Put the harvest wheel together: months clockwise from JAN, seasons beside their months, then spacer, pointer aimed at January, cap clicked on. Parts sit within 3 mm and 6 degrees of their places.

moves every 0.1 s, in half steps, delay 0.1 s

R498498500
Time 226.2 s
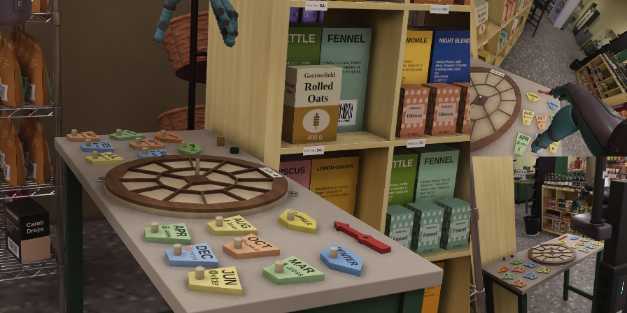C515 R484528540500600500599500512096t515488623i521606624m504606625r487607622l472604602e417402559

B499496505
B498487519
B496474536
R498500492 B495463551
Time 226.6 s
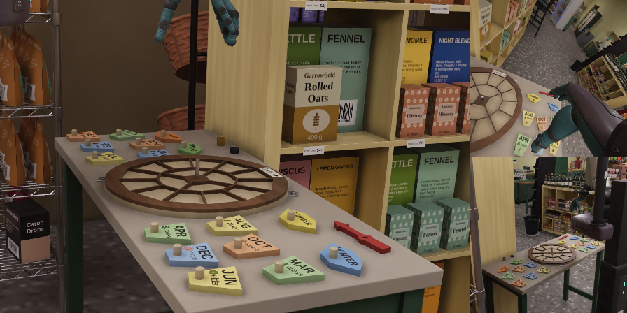C515 R484528542500600500598500518096t515488623i521606624m504606625r487607622l472604602e416402556

B494456560
B494454564
B494456562
B495462553
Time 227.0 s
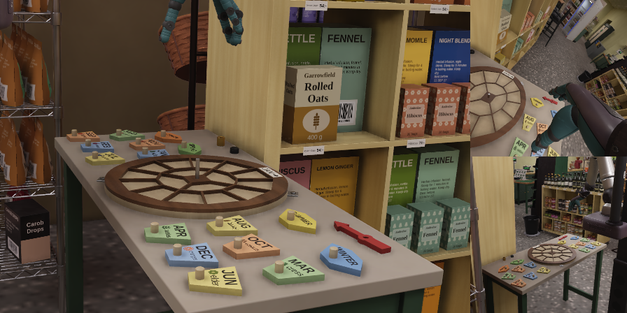C515 R486528543500600500593500536096t515488623i521606624m504606625r487607622l472604602e417402546

B496473539
B498486521
hold
hold
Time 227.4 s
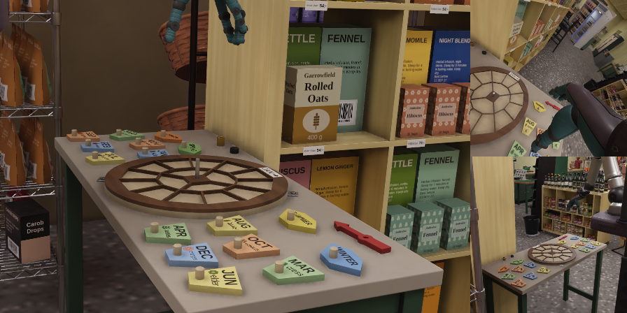C515 R487528544500600500590500543096t515488623i521606624m504606625r487607622l472604602e417402542

hold
hold
hold
hold
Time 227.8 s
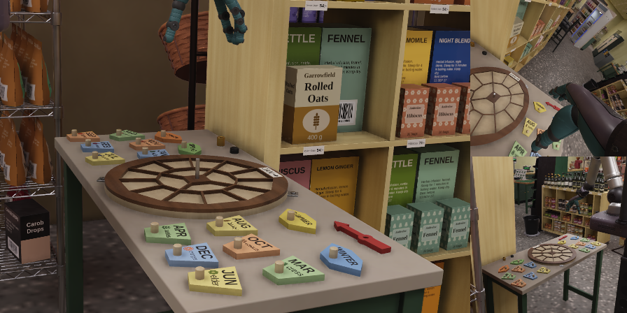C515 R487528545500600500590500543096t515488623i521606624m504606625r487607622l472604602e417402542

hold
hold
R498502498
R498512498e500512500
R498526498e500526500
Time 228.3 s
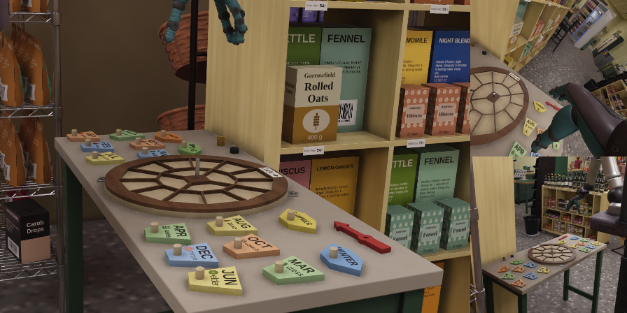C515 R487528545500600500590500543096t515488623i521606624m504606625r487607622l472604602e417402542

R498542498e500542500
R498556500e506554502
R498562500e508558502
R498564500e510560502
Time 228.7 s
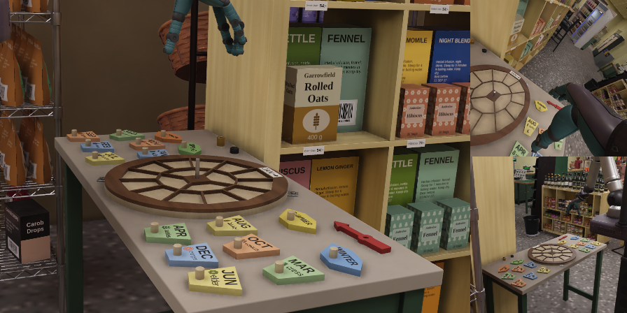C515 R487534545500600500591500542096t515488623i521606624m504606625r487607622l472604602e418408542

R498560498e506558502
R498556498e502556500
R498554498e500554500
R498550498e496552500
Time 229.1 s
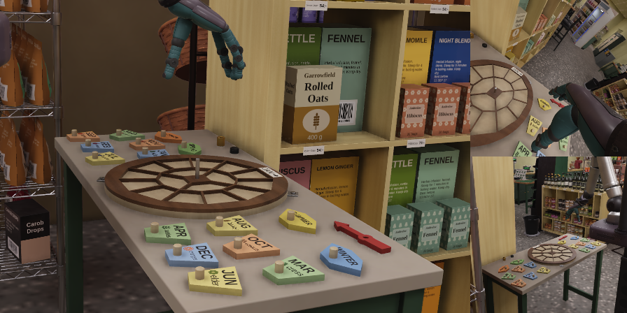C515 R487544545500600500590500543096t515488623i521606624m504606625r487607622l472604602e419417543

R498552498e498554500
R498550498e496554500
R498552498e498554500
R498552498e498554500
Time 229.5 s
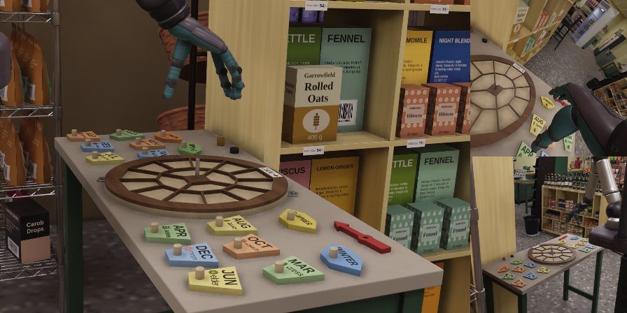C515 R487554545500600500591500543096t515488623i521606624m504606625r487607622l472604602e419429543

R498554500e500554500
R498550500e496552498
R498538500e486546496
R498522498e488530496
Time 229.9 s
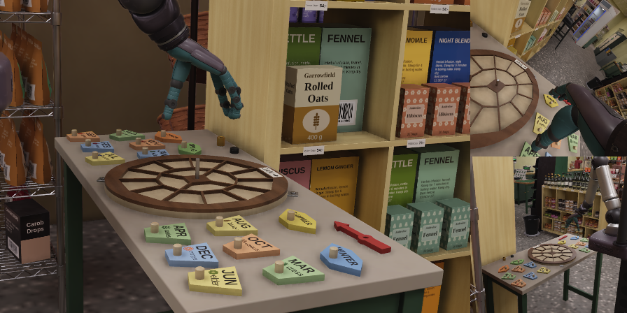C515 R486563545500600500590500543096t515488623i521606624m504606625r487607622l472604602e418437543

hold
hold
hold
hold
hold
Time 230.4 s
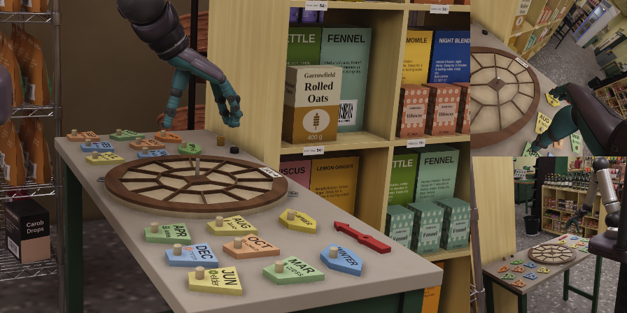C515 R486565545500600500590500543096t515488623i521606624m504606625r487607622l472604602e417439542

Ri501500500m501500500r500484501l500495502
Ri502500500r500456492l502471507
Rm502500500r502438465l506442491
Ri502500500r503452448l507441463
Rr502478457l505467455
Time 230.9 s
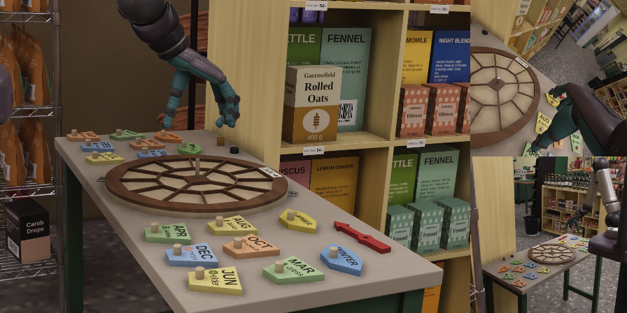C515 R486565545500600500590500543096t515488623i523605624m505606625r488561612l474573608e417439542

Rl501493466
Rr500500495l500500489
Rt500503501i500496501m500496500r500501496l500500495
R496502506500502500500t500512501i500485501m500488500
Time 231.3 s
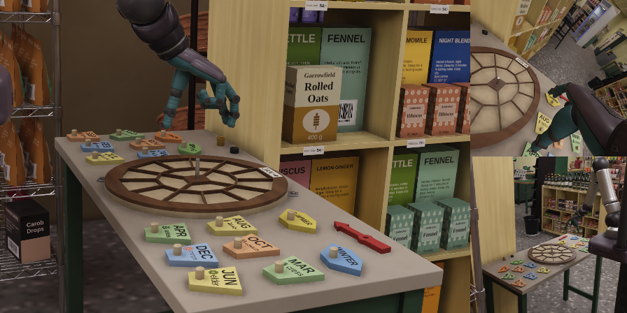C515 R486565545500600500590500543096t515488623i524605624m506606625r490540569l479538562e417439542

R492508518500506500500m500488500
R483514546500514500500t500513500i500489500m500488500
R469518576500524500500t500511500i500489500m500488500
R461522596500530500500t500513500i500489500m500488500
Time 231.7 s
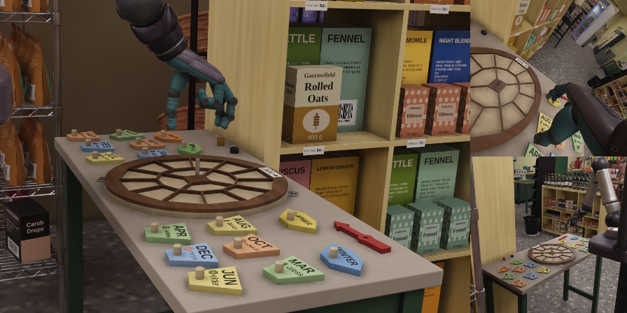C515 R486566548500600500592500540077t515500624i524590626m506593625r490540566l478539560e417439544

R455524603500534500500t500514500i500489500m500488500
R455526599500534500500t500511500i500488500m500488500
R457526599500534500500t500510500i500495500m500488500
R457530603500534500500t500508500i500494500m500495500
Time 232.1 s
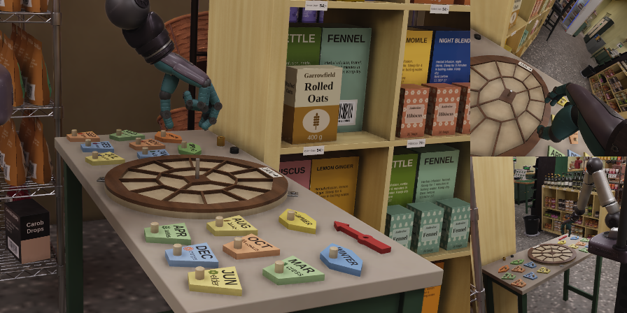C515 R479570564500600500597500523047t515516624i524576626m506578625r490540566l478539560e412441559

R457532609500534498500t500502500m500496500
R451538621500538498500t500503500
R446546635500542498500t500502499i500497499m500496499r500500499l501500499
R440552649502546498500t500499500i500499500m500499500l501500500
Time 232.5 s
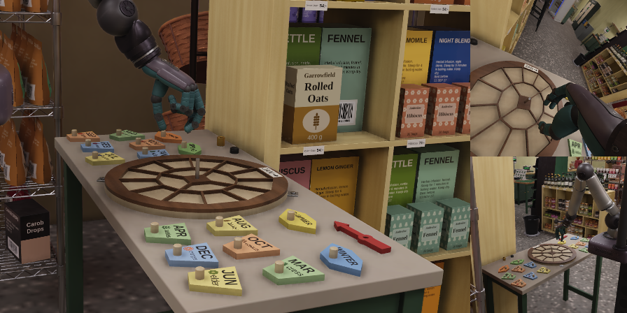C515 R473575581499600499600501503034t515522624i524571626m506571625r490540566l478539560e399449583

R438556657502548498500t500501500
R436556659502550498500e359638592
R436556657500550500500e383636569
R436552655500550500500
